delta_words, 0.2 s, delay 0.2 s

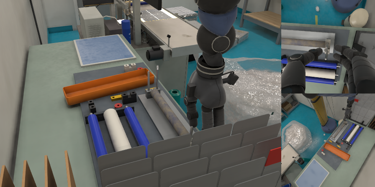R 148 446 512, -1 100 7, 32 7 -95, 34, tips 0 -29 176, 15 28 178, -15 28 178. Base. Camera 1442, -1 54 84, 100 2 0

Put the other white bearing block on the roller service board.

R left 2 down 51 away 4 tipnear 1 open 1t500500500i500499500m500500500 B500500500
